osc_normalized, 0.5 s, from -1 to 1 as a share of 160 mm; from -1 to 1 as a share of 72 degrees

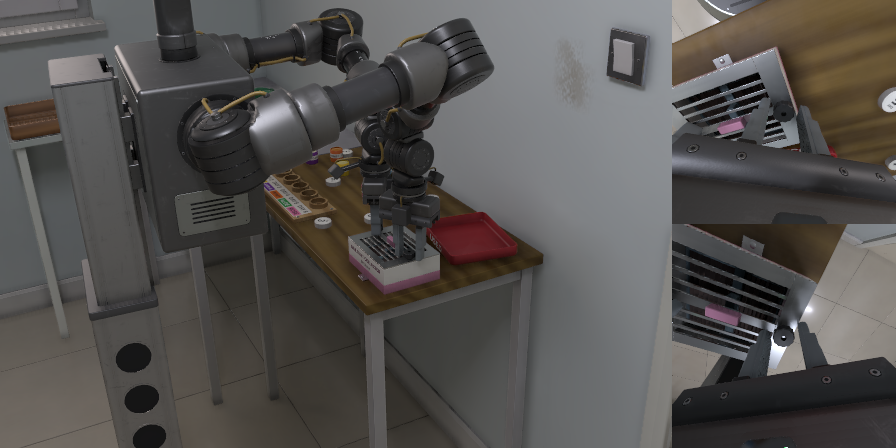R 445 -49 855, 0 0 -100, 63 -77 0, 34. L 432 91 856, 0 0 -100, 46 89 0, 34. Base. Camera -133 -1324 1592, 29 86 -43, 94 -34 -5

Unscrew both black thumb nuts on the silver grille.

[0.004, -0.001, 0.000, -0.007, -0.003, -0.787, 0.37, 0.004, -0.004, -0.002, 0.001, 0.002, -0.792, 0.38, 0.000, 0.000, 0.000]
